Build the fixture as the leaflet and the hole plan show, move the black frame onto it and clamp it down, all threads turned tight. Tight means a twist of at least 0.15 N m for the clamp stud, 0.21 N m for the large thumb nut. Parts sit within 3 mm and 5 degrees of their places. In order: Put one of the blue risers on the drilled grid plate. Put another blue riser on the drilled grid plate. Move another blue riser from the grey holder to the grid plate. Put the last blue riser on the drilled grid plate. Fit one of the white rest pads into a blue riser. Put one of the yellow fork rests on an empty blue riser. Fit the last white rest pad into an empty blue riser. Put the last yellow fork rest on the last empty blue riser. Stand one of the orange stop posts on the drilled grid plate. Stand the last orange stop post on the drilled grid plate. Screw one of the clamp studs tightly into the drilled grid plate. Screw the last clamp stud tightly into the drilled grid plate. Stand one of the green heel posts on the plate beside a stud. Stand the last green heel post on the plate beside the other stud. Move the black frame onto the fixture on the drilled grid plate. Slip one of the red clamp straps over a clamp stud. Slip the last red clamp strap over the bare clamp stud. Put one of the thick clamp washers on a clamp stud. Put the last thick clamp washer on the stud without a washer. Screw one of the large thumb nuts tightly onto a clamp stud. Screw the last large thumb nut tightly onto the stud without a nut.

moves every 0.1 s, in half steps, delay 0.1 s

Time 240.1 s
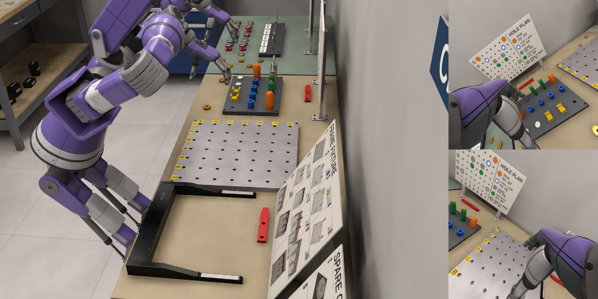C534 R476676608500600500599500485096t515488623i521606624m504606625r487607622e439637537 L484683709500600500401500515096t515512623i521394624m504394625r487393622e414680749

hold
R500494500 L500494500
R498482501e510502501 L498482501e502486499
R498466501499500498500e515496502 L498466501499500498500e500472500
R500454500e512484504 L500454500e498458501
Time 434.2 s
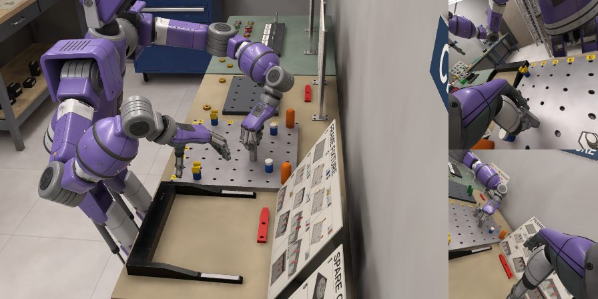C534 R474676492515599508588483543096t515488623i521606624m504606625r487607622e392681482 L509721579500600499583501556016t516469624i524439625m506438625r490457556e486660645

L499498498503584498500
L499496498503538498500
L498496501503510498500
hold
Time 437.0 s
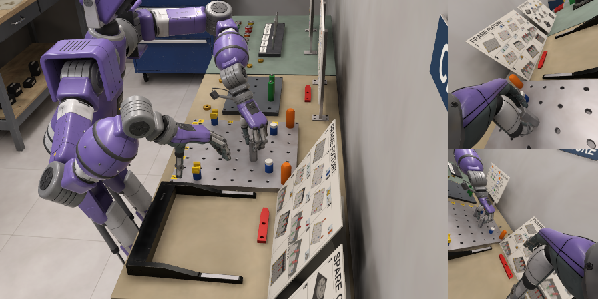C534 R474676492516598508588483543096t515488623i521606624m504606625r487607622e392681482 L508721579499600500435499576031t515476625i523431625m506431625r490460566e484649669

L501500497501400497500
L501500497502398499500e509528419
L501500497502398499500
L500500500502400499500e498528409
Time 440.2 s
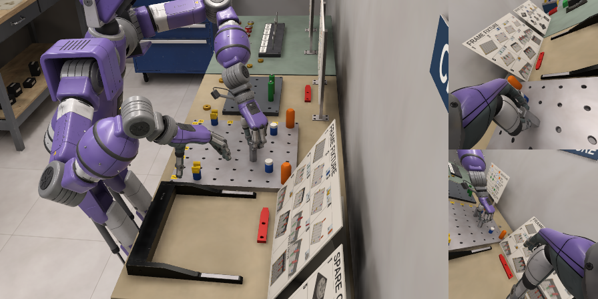C534 R474676492515598508588483543096t515488623i521606624m504606625r487607622e392681483 L509721579500600500450500587015t515468624i524438625m505440625r490459558e485633663

L500498500500532500500r500499499e499478479
L501500497502532499500
L499498498500532500500
L499498498500540500500r499499499e503584540
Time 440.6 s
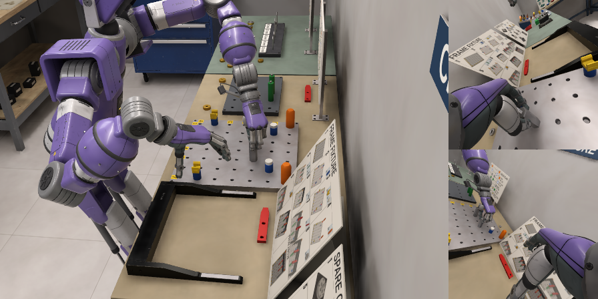C534 R474676492515598508588483543096t515488623i521606624m504606625r487607622e392681483 L509721579500600500475500597015t515469624i524438625m505440625r490458557e485630660

L499500498500556500500e500606531
L499498498500570500500e497610507
L500498500500582500500e499592472
L498500501501594502500
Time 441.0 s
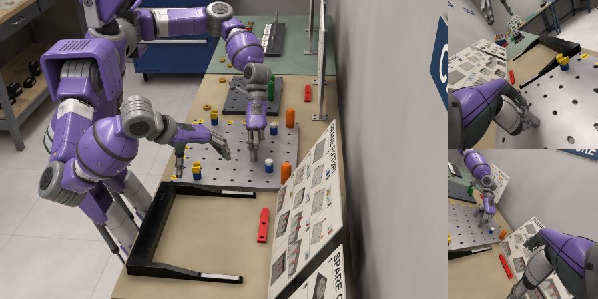C534 R474676492516598508588483543096t515488623i521606624m504606625r487607622e392681483 L509721579500600500514500599015t517469624i524438625m505441625r489457556e485651666

L497500499501608502500t498472488i498517494m501512494
L496500500500614500500
L495498503502614499500t493473488i498519493m500509495e496496367
L494498506503614498500
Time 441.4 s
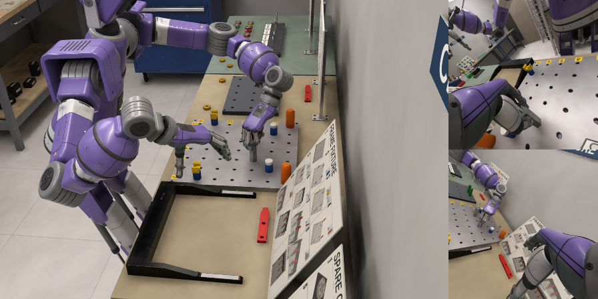C534 R474676492515599508588483543096t515488623i521606624m504606625r487607622e392681482 L509721578500600499578501563013t523468623i524436625m506444624r489457556e486660647

L495496508503596498500t488473489m500505497
L495496508504554500500t485476489i496520492
Lt481476490
Lt479477489i496521492m501500499
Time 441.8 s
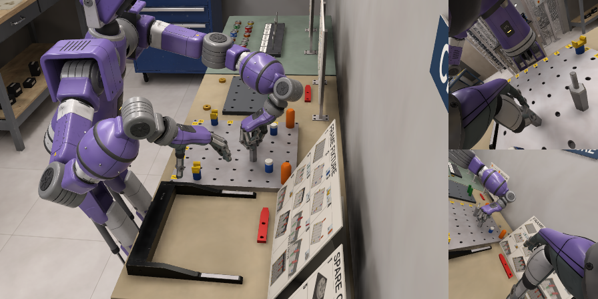C534 R474676491515599508588483543096t515488623i521606624m504606625r487607622e392681483 L509722577499600498600501505006t530464622i524436625m504450622r489457556e482659624

Lt478476489
Lt488485495i498513496
Lt497498500i500502500m501500500
Lt500501500i501499500m500499500
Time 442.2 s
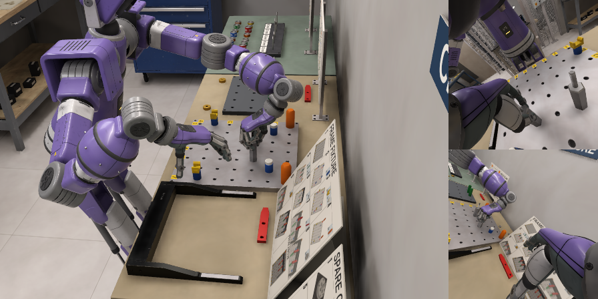C534 R474676491515599508588483543096t515488623i521606624m504606625r487607622e392681483 L509722577499600499600501504006t531464622i524436625m504450622r489457556e482659623

Lt499501500i500498500m500498500
Lt498501500i500498500m499496500
Lt498502500i500497500m500495500
Lt493508501i500493500m500484502r500501503
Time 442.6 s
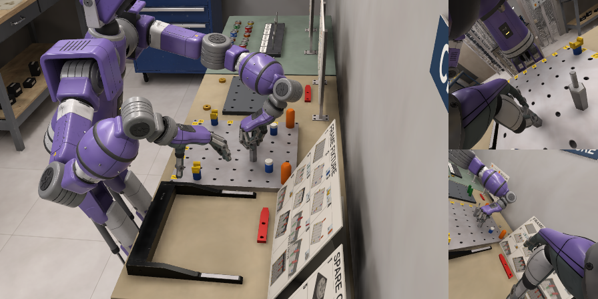C534 R474676492515598508588483543096t515488623i521606624m504606625r487607622e392681483 L508721577499600499600501503011t532467623i524434626m504449622r489457556e482659623

Lt490510502i500495500m500481502r500501505
L505502504501496497500t487507502i500498500m501481502r501501505
L503502501502494499500t490503501i500501500m502491501r501501506
L503500501502480499500m502500501r500501505
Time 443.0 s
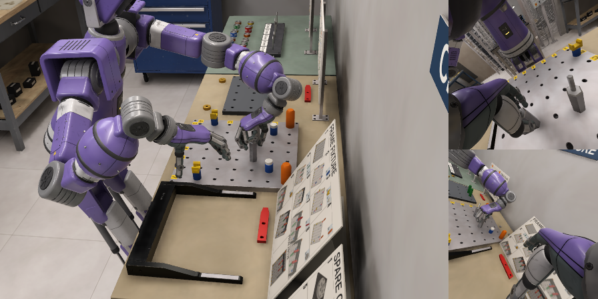C534 R474676492515598508588483543096t515488623i521606624m504606625r487607622e392681483 L508721579500600500600500504033t520476625i524429626m504428625r490458560e482659624

L500500500502448499500t497500500r500501504e517498567
L501500502500422500500t498500500r500501503
L502498503498410501500
L501498502497408499500m500501500e506498616
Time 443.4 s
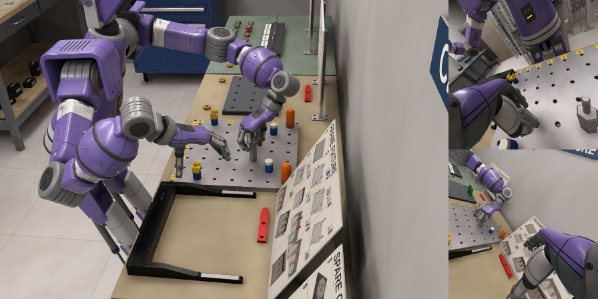C534 R474676492516598508588483543096t515488623i521606624m504606625r487607622e392681483 L509721579500600501589500545032t516476625i524430626m506430625r490460566e485659636

L498500501499408498500
L497498499498408501500
L498500501498408501500e492478582
L501500502499412498500
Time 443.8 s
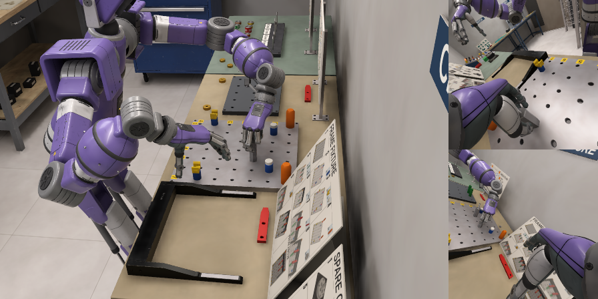C534 R474676492516598508588483543096t515488623i521606624m504606625r487607622e392681483 L509721579500600501540499592031t515476625i524430626m506430625r490460566e485658659

L500500500497424499500e496448540
L499500498497432499500
L500498500498450501500
L497498499498474501500
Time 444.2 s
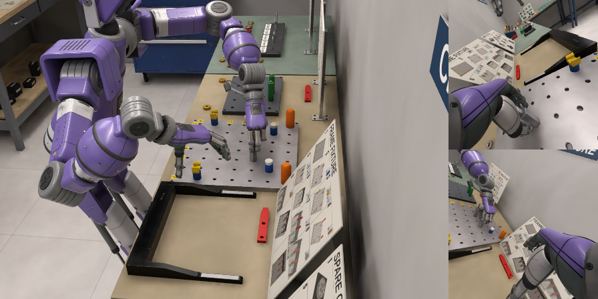C534 R474676492516598508588483543096t515488623i521606624m504606625r487607622e392681483 L509721579500600501487499599031t515476625i524430626m506431625r490460566e484648668

hold
hold
hold
Lt500495500i500506500m500505500
hold
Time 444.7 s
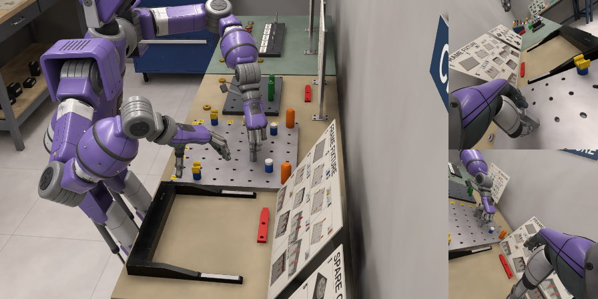C534 R474676492515598508588483543096t515488623i521606624m504606625r487607622e392681483 L508721579500600500480500598031t515476625i524430626m506431625r490460566e484645668

L500500500500502500500t500495500i500506500m500505500
Lt500495500i500506500m500505500
L500500500500506500500t500496500i500506500m500505500
L500500500500512500500t500498500i499501500m500501500
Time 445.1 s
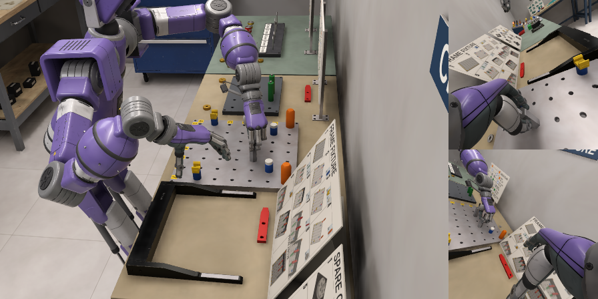C534 R474676492516598508588483543096t515488623i521606624m504606625r487607622e392681483 L508721579500600500482500598019t515471625i524437626m506436626r490460566e484645668

L501502502500522500500t501489496i498506498m500505497r500500499e501512497
L501502502500532500500t502476491i498511495m500511494r500500497
L503500501500538500500t503469486i497517493m499516492
L502500499500538500500t501470487r500500497
